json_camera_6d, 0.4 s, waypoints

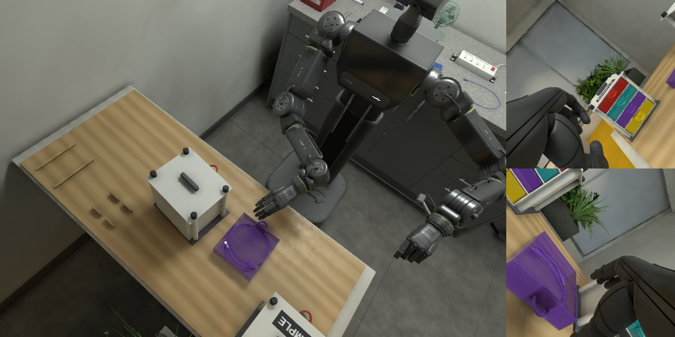R 48 136 991, -64 47 61, -54 29 -79, 81, tips 13 -11 103, 17 88 105, 3 90 105, -11 90 102, -23 87 86. L 383 231 807, -45 75 49, 66 -9 74, 15, tips 14 -20 90, 14 -59 92, 6 -37 62, -8 -34 55, -18 -33 50. Base. Camera 1010, 14 -50 -85
{"right": {"position": [0.048, 0.136, 0.991], "rotation": [0.550, 0.833, -0.070, -0.540, 0.291, -0.790], "gripper": 0.081, "thumb": [0.013, -0.011, 0.103], "index": [0.017, 0.088, 0.105], "middle": [0.003, 0.090, 0.105], "ring": [-0.011, 0.090, 0.102], "little": [-0.023, 0.087, 0.086]}, "left": {"position": [0.383, 0.231, 0.807], "rotation": [-0.601, -0.658, 0.453, 0.663, -0.094, 0.743], "gripper": 0.015, "thumb": [0.014, -0.020, 0.090], "index": [0.014, -0.059, 0.092], "middle": [0.006, -0.037, 0.062], "ring": [-0.008, -0.034, 0.055], "little": [-0.018, -0.033, 0.050]}, "base": [0.000, 0.000, 0.000]}

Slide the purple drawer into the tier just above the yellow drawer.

{"right": {"position": [0.046, 0.142, 0.989], "rotation": [0.604, 0.793, -0.076, -0.554, 0.349, -0.756], "gripper": 0.061, "thumb": [0.013, 0.006, 0.105], "index": [0.017, 0.076, 0.105], "middle": [0.003, 0.078, 0.105], "ring": [-0.011, 0.078, 0.102], "little": [-0.024, 0.080, 0.090]}, "left": {"position": [0.382, 0.231, 0.807], "rotation": [-0.602, -0.658, 0.453, 0.662, -0.094, 0.743], "gripper": 0.015, "thumb": [0.014, -0.020, 0.090], "index": [0.014, -0.059, 0.091], "middle": [0.006, -0.037, 0.062], "ring": [-0.008, -0.034, 0.056], "little": [-0.018, -0.033, 0.050]}, "base": [0.000, 0.000, 0.000]}
